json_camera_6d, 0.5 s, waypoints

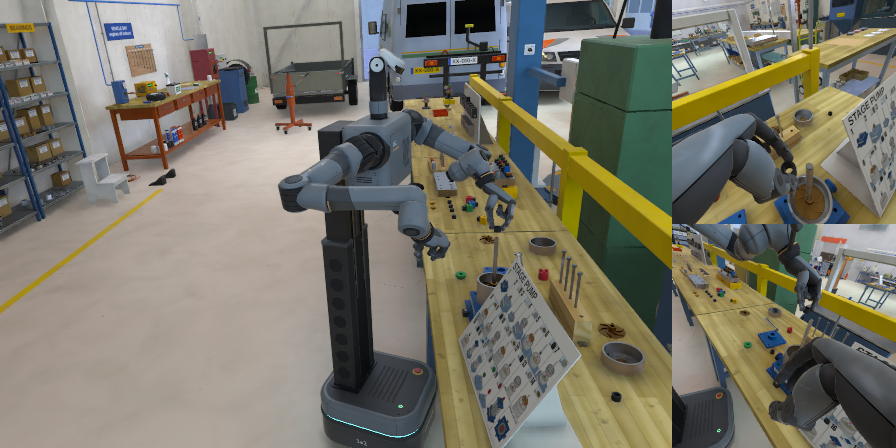R 262 91 1439, -11 70 70, 91 -21 35, 24, tips 17 26 124, 25 67 125, 6 67 125, -13 40 66. L 504 4 1540, -16 99 0, -92 -15 36, 7, tips 17 -30 124, 25 -62 125, 6 -45 64, -14 -43 57. Base. Camera 933, -7 -92 -38
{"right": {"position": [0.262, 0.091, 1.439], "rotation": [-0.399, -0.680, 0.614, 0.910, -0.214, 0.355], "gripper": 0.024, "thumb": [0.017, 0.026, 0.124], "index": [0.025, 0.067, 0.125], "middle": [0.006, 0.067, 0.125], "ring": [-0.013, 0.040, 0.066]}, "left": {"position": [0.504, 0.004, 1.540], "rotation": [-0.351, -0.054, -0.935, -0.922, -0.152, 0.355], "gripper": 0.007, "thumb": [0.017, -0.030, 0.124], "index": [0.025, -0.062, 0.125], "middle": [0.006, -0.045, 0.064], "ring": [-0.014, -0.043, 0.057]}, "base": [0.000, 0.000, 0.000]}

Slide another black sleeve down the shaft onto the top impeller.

{"right": {"position": [0.261, 0.091, 1.439], "rotation": [-0.399, -0.680, 0.615, 0.910, -0.214, 0.355], "gripper": 0.024, "thumb": [0.017, 0.026, 0.124], "index": [0.025, 0.068, 0.125], "middle": [0.006, 0.068, 0.125], "ring": [-0.013, 0.040, 0.067]}, "left": {"position": [0.495, 0.021, 1.514], "rotation": [-0.332, -0.038, -0.942, -0.922, -0.198, 0.333], "gripper": 0.000, "thumb": [0.018, -0.039, 0.122], "index": [0.024, -0.054, 0.122], "middle": [0.006, -0.045, 0.064], "ring": [-0.013, -0.043, 0.057]}, "base": [0.000, 0.000, 0.000]}
